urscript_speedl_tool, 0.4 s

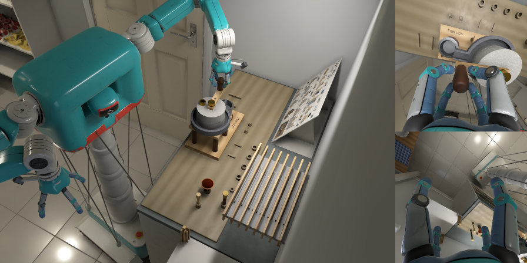R -384 907 525, 0 100 0, 61 0 79, 126, tips 0 -73 123, 72 0 123, 0 72 123, -72 0 123. L 107 984 1121, 0 100 0, 51 0 -86, 37, tips 0 25 123, 26 0 123, 0 -25 123, -26 0 123. Base. Camera 1279, 1 76 65, 100 -1 0

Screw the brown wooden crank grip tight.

speedl(in_tool([0.000, 0.000, 0.000, 0.00, 0.00, 0.00]), a=5) # right
rq_move(0) # right
set_thumb([0.000, 0.000, 0.000]) # right
set_index([0.000, 0.000, 0.000]) # right
set_middle([0.000, 0.000, 0.000]) # right
set_ring([0.000, 0.000, 0.000]) # right
speedl(in_tool([0.002, 0.001, 0.001, 0.00, 0.02, -2.12]), a=5) # left
rq_move(180) # left
set_thumb([0.000, 0.000, 0.000]) # left
set_index([0.000, 0.000, 0.000]) # left
set_middle([0.000, 0.000, 0.000]) # left
set_ring([0.000, 0.000, 0.000]) # left
set_base([0.000, 0.000, 0.000])
